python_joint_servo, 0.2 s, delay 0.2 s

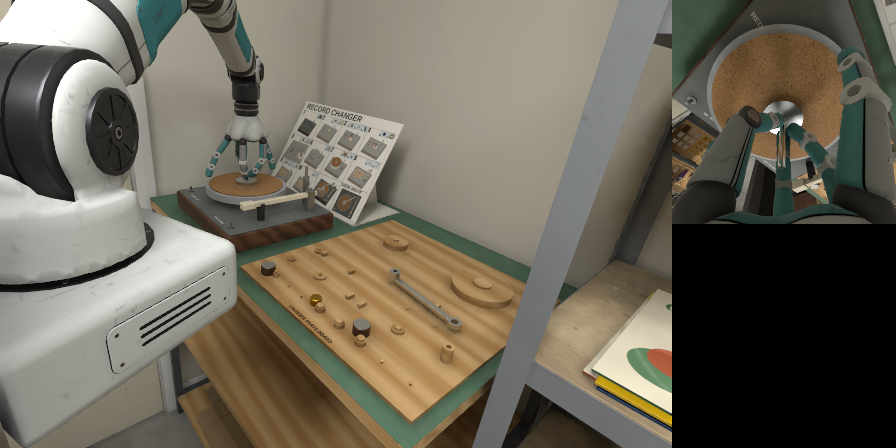R joints -28 56 62 0 62 142, 667 331 118, 0 0 -100, -39 -92 0, 8, tips 0 -13 145, 90 -29 145, 7 9 145, -8 10 145, -91 -30 144. Torso joints 755. Base. Camera -91 -349 436, 81 43 -41, 50 -86 8
arm.servo_j([-0.497, 0.974, 1.087, 0.004, 1.080, 2.470])
arm.gripper.move(0.008)
arm.move_thumb(0.000, -0.013, 0.145)
arm.move_index(0.090, -0.029, 0.145)
arm.move_middle(0.007, 0.009, 0.145)
arm.move_ring(-0.008, 0.010, 0.145)
arm.move_little(-0.091, -0.030, 0.144)
torso.move(0.755)
base.move(0.000, 0.000, 0.000)

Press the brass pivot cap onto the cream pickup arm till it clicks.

arm.servo_j([-0.497, 0.969, 1.089, 0.003, 1.082, 2.471])
arm.gripper.move(0.026)
arm.move_thumb(0.000, -0.023, 0.147)
arm.move_index(0.111, -0.037, 0.131)
arm.move_middle(0.013, 0.018, 0.146)
arm.move_ring(-0.013, 0.018, 0.147)
arm.move_little(-0.111, -0.036, 0.131)
